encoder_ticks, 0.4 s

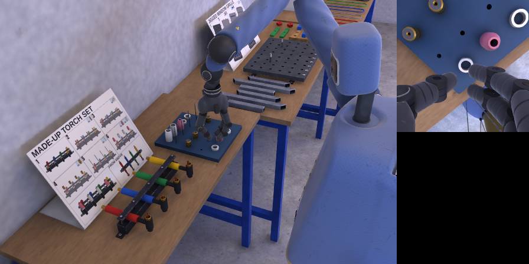R joints 130 36 -114 130 -70 25 -47, 573 -140 73, 0 0 -100, -67 -74 0, 13, tips 0 -19 177, 15 17 178, -15 17 178. Torso joints 506. Base. Camera -79 963 998, 45 -68 -58, -86 -52 -5
3530,2460,751,3526,1246,2329,1514,13,0,-19,177,15,17,178,-15,17,178,506,0,0,2048

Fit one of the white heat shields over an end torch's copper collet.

3528,2466,747,3524,1240,2331,1527,14,0,-19,176,15,17,178,-15,17,178,506,0,0,2048
